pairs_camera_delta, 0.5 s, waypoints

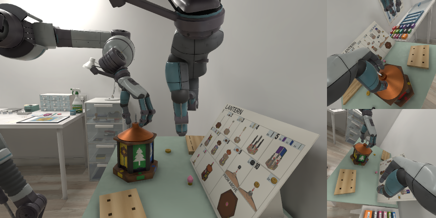R 37 26 339, -2 98 18, 19 -18 97, 3, tips 22 41 153, 24 75 155, 9 54 93. L -105 44 667, 0 99 17, -90 -8 42, 44, tips 22 -26 153, 34 -90 154, 9 -91 154. Base. Camera 371, 2 -98 -18

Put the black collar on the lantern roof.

R: position x=+0 y=+0 z=+0 grip=+1 thumb thumb_x=+0 thumb_y=-1 thumb_z=+0 index index_x=+0 index_y=+1 index_z=+0 middle middle_x=+0 middle_y=+0 middle_z=+0 | L: position x=+0 y=-50 z=-5 rotation rx=+0.1 ry=+0.0 rz=+0.0 grip=+1 thumb thumb_x=+0 thumb_y=+0 thumb_z=+0 index index_x=+0 index_y=+0 index_z=+0 middle middle_x=+0 middle_y=+1 middle_z=+0 | base forward=+0 left=+0 turn_left=+0.0
